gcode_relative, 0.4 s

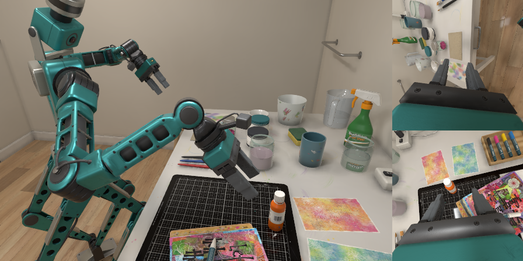R 280 -710 160, 44 -49 -76, -74 -67 0, 66. L 400 -64 193, 36 -55 -75, -36 66 -65, 42. Camera -79 -1042 532, 49 75 -45, 83 -56 -3

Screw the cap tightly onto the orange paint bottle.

M2
